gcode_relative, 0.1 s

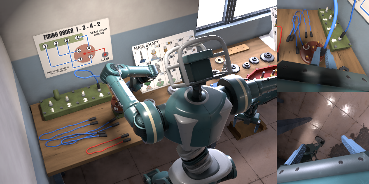R 137 -431 695, 0 0 -100, -70 -71 0, 110. L 504 180 916, 29 74 -61, 93 -37 -1, 16. Base. Camera -785 543 2211, 67 -24 -70, -37 -93 -3

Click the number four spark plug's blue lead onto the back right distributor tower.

T2 G91 G1 X-0.4 Y1.0 Z-4.1 A0.0 B0.0 C0.0 S0.4
